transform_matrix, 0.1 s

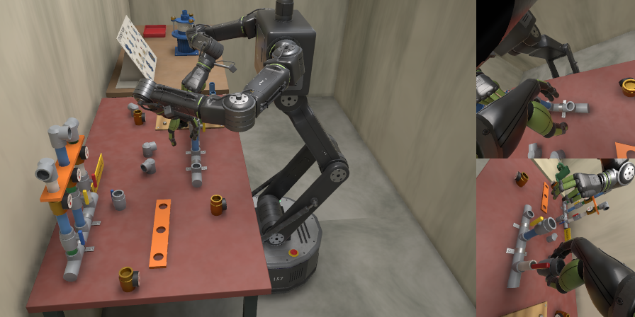R 364 38 967, 28 -12 -95, 45 89 2, 34, tips 16 23 124, 24 72 125, 6 71 125, -10 43 56, -22 42 51. L 395 302 971, -1 0 -100, 87 50 -1, 57, tips 15 -11 124, 24 -83 125, 6 -83 126, -10 -40 66, -21 -39 59. Base. Camera 351 1478 1702, -10 -82 -57, -99 10 2
right matrix: -0.848 0.451 0.277 0.364 0.435 0.892 -0.122 0.038 -0.302 0.017 -0.953 0.967; gripper: 0.034; thumb: 0.016 0.023 0.124; index: 0.024 0.072 0.125; middle: 0.006 0.071 0.125; ring: -0.010 0.043 0.056; little: -0.022 0.042 0.051
left matrix: -0.501 0.865 -0.007 0.395 0.865 0.501 -0.004 0.302 0.000 -0.008 -1.000 0.971; gripper: 0.057; thumb: 0.015 -0.011 0.124; index: 0.024 -0.083 0.125; middle: 0.006 -0.083 0.126; ring: -0.010 -0.040 0.066; little: -0.021 -0.039 0.059
base: 0.000 0.000 0.000

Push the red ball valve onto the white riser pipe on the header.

right matrix: -0.852 0.443 0.280 0.357 0.430 0.896 -0.109 0.048 -0.299 0.028 -0.954 0.963; gripper: 0.019; thumb: 0.017 0.043 0.119; index: 0.023 0.061 0.123; middle: 0.006 0.062 0.122; ring: -0.011 0.043 0.056
left matrix: -0.501 0.865 -0.006 0.395 0.865 0.501 -0.004 0.301 0.000 -0.008 -1.000 0.971; middle: 0.006 -0.082 0.126
